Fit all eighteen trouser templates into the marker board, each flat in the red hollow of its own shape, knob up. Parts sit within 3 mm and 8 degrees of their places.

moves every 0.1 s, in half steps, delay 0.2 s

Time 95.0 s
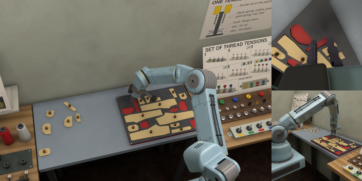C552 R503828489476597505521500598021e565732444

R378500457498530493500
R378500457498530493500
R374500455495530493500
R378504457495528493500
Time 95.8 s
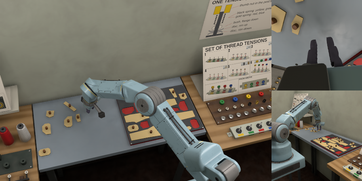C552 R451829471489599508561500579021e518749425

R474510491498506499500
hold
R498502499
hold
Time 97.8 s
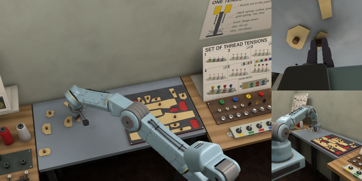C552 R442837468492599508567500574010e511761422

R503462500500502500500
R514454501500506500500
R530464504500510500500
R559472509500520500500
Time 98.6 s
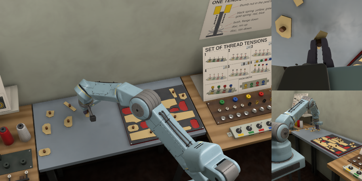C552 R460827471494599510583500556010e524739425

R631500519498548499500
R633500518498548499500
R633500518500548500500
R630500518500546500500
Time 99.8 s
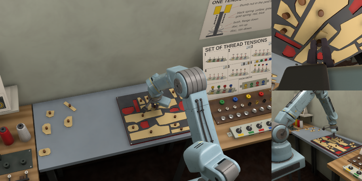C552 R546827483506599510588500453010e562713429

R584512511500530500500
R553512507500518500500
R529510503500510500500
R510504500
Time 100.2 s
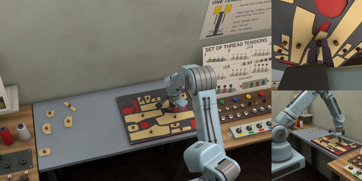C552 R565829485508599509575500434010e570714432

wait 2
R500500500
R500502500
R500510500
R500516500
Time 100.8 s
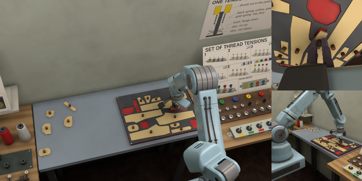C552 R566830486508599508574500433010e570714432

R500516500
R500514500
R500512500
R500512500
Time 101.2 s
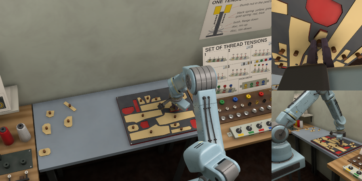C552 R566833485508599508574500433010e570716434

hold
hold
hold
R500500500500502500510
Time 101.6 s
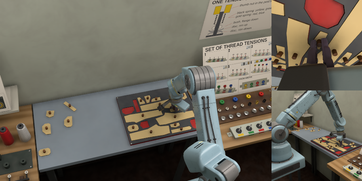C552 R566834485508599508574500433010e569717435

R500500500500502500506
hold
hold
R499498502
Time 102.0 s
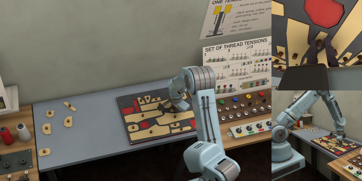C552 R566835485508599508573500432017e569717435

R499486502
R497474503
R499472502
R499478502
R500488500
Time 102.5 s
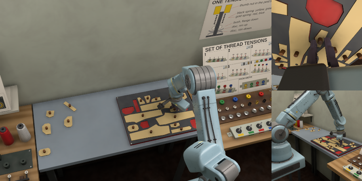C552 R566831486508599508573500432017e569714433

hold
R500500500
hold
hold
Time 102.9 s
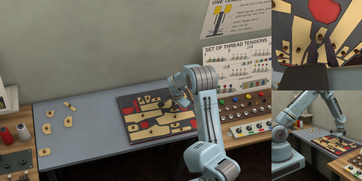C552 R566829486508599508573500432017e570713432

B500506500
B500515500
B501526500
B502537499
B501547499
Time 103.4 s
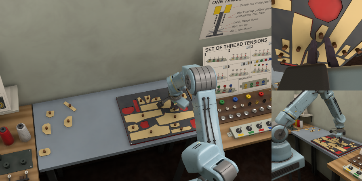C552 R562829485508599508573500432017e564713430

B501553499
B502558500
B502562499
B502564499
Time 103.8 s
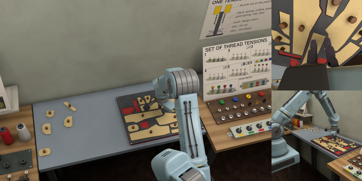C552 R542828479508599508573500432017e543713424

B502564499
B502562500
B501557500
B501552499
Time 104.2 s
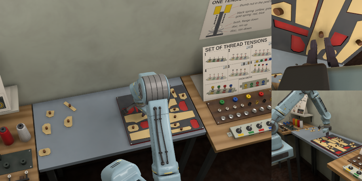C552 R515829472508599508573500432017e516713417

B502545499
B501536499
B500526500
B500515500
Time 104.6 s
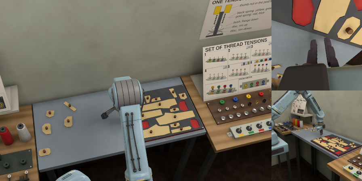C552 R495829466508599508573499431016e497714411

hold
hold
hold
hold
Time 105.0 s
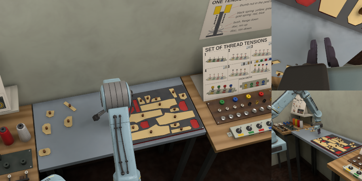C552 R489829464508599508573500431017e493713410

hold
hold
R486500499500496500505
R467500496499492502500
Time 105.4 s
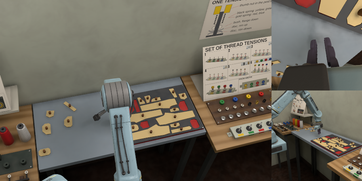C552 R490829464508599508573500431017e493713410

R438500491499484502500
R412500488496476502500
R383498485496470502500
R367500482496466502500
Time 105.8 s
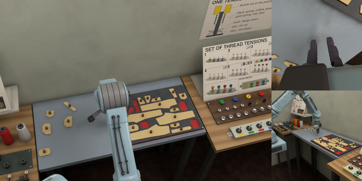C552 R477829463506600508580499440022e488714409

R361500480495462503500
R360500482495462503500
R362500483496464502500
R363500481496464502500
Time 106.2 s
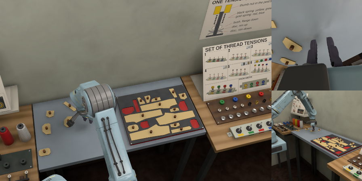C552 R448828459503600505593499464022e475718408

R361504480494464501500e443544503
R370508482494466501500e445550504
R392512484496470502500
R413514486496476502500
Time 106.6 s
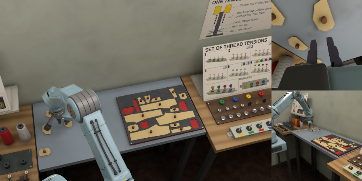C552 R418829454502600501600499491022e462727408

R444512493497486500500
R471510497500492500500
R488504498
hold
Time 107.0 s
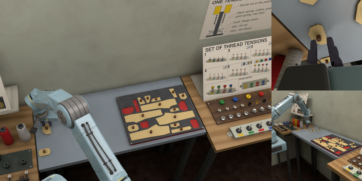C552 R405832452501600500600499503022e455735407

hold
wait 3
R502500501
hold
hold
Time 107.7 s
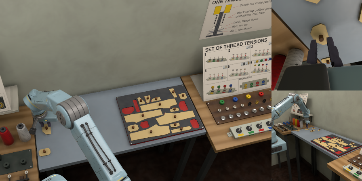C552 R404832452501600500600499504022e455735408

hold
R501508496
R502518494
R503522497
R503520500499500502494
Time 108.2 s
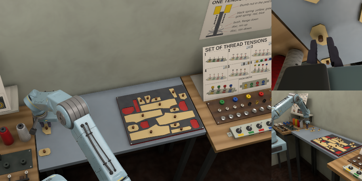C552 R405834452501600500600499504022e454735408

R503512500
R503506500
hold
hold
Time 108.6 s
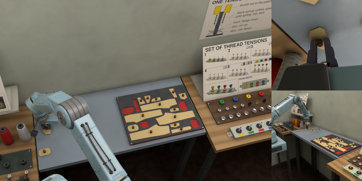C552 R405837452500600499600500504016e455737409

R500500500500500500485
hold
hold
hold
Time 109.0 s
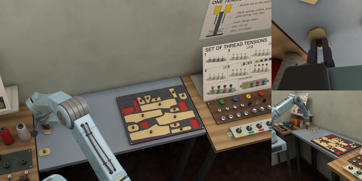C552 R405837452500600499600500504011e455737409

hold
hold
R500482500
R503462500
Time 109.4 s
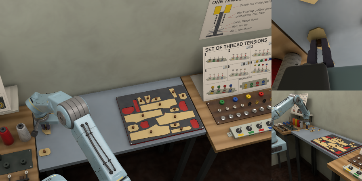C552 R405837452500600499600500504010e455737409

R513454503501494498500
R526462509498486499500
R553472517498476499500
R580484522500466500500
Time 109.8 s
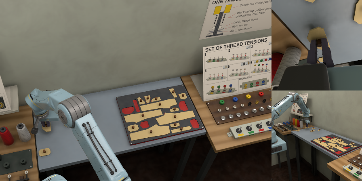C552 R408829452501600499600499509010e458731408

R601492528502454501500
R614498531500446500500
R620500533500446500500
R620500533500446500500
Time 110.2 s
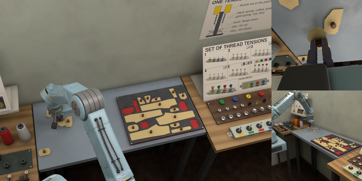C552 R429826458501600499591500541010e473725412

R620500533500444500500e596492524
R623500533500444500500e602496521
R623500533500446500500
R623500533500444500500
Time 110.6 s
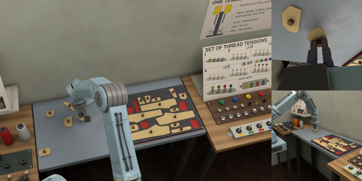C552 R455826466500600499567500574010e494722417

R620500533500444500500
R620502533500444500500
R620504533500444500500
R616508532500446500500
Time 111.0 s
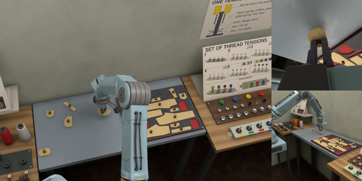C552 R481826473500600499531501595010e514723419

R599510527500456500500
R579512520500464500500
R551512513500476500500
R526508506500488500500
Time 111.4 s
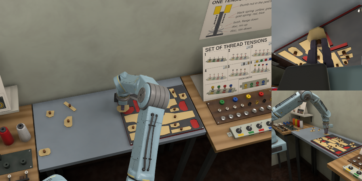C552 R503828479500600499497501600010e529728420

R509504502
R502502501501498498500
hold
hold
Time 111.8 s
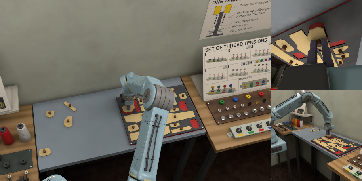C552 R506830480500600499491501600010e531729420

R497510500
R497518500
R499520502
R502514501500498500500
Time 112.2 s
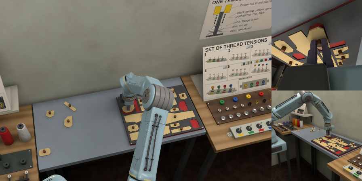C552 R506832480500600499491501600010e531730421

R500512500
R500510500
R500508500
hold
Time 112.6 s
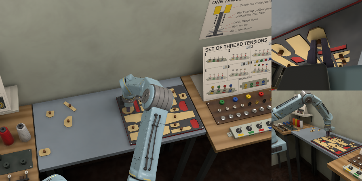C552 R506835480500600499490501599010e531732422

hold
R500500500500502500510
R500500500500502500506
hold
hold
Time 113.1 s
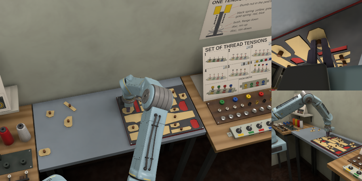C552 R506835480500600499491501600014e531732422

R498492499
R500476497
R495470493
R486476489
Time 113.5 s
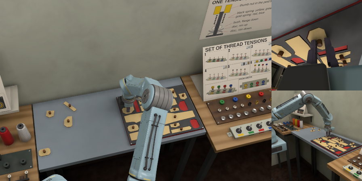C552 R506834480500600499491501600017e530730421

R466486478500502500505
R444490465500506500500e475478493
R423494453500508500500
R407498443500508500500
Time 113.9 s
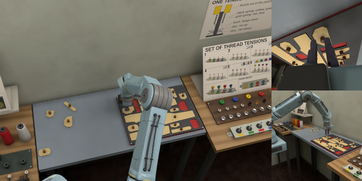C552 R501829476500600500492501600021e527725419

R400500436500508500500
R398500435500508500500
R395500436499510502500
R395500436497510500500
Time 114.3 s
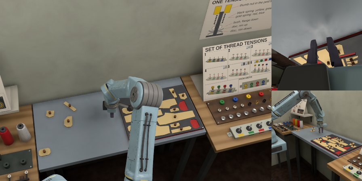C552 R480828463501600500498500600022e514719416

R396500434500510500500
R398500435500510500500
R398500435500510500500e429494483
R395500436500508500500
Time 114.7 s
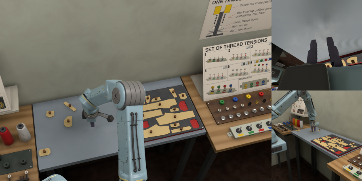C552 R458828449500600500506500600022e497716413

R398500435500508500500
R398500435500510500500
R398502435500510500500
R400504436500508500500
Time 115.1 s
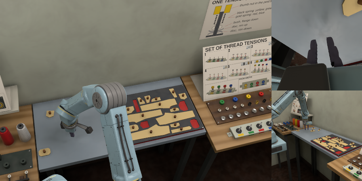C552 R436828434501600500513500599022e480716408

R409508444500508500500
R424514454500508500500
R448514466
R470510480499502502500
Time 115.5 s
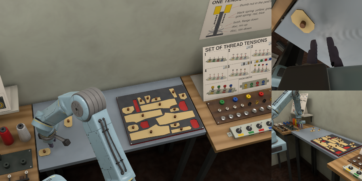C552 R415830421501600500520500598022e465719402

R488506493
hold
R498500499
hold
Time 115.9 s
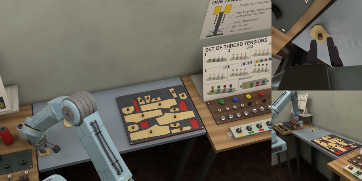C552 R409832418501600499522500598022e462720401

hold
R500508500
R500518500
R499522502
R500520503500500500494
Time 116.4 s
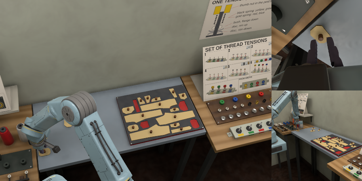C552 R409833417501600499522501598022e461721402

R502512504
R502506504
hold
R500502500
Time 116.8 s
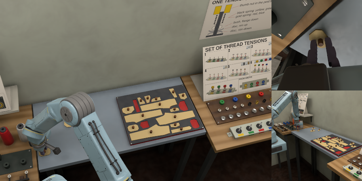C552 R409836418501600499521501598016e460723403

R500502500500500500485
hold
hold
hold
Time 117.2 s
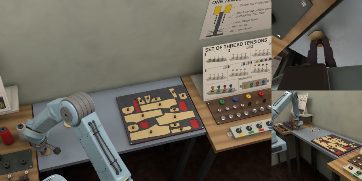C552 R409837418500600499521501598011e460723403

hold
hold
R501480498
R503462500
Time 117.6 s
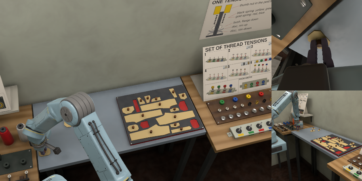C552 R409837418500600499522501598010e460723403

R513454503500504500500
R528462507500508500500
R557472515500514500500e546468501
R585484520500520500500e557468505
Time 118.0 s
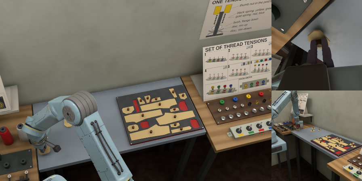C552 R411829419501600499524500597010e465717401

R608494529500526500500e567468506
R626498532500532500500
R631500532500532500500
R631500532498532499500
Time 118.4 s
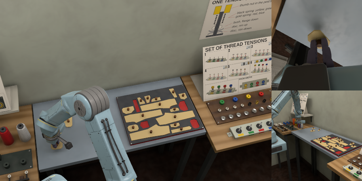C552 R431826424500600500539500592010e479710402

R630500533500532500500
R634500534501534498500
R633500533501532498500
R631500532500532500500
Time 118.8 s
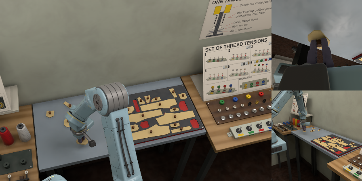C552 R460826431500600500561500579010e495706403

R631500532500532500500
R631500532500532500500
R628500532500532500500
R633500533498534499500
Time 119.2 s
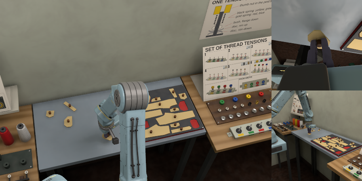C552 R488826438500600500578500562010e512704403

R633500533498532499500e581512499
R630500533501532498500e582514497
R631500532501534498500e576516495
R633500530500534500500e571520496
